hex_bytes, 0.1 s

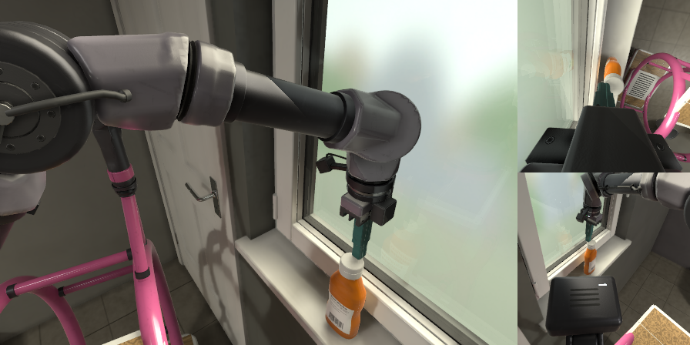R 163 419 388, 5 100 3, -80 6 -60, 0. Camera 630, -2 54 84, 100 4 0

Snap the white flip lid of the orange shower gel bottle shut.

801814841800800800FFF
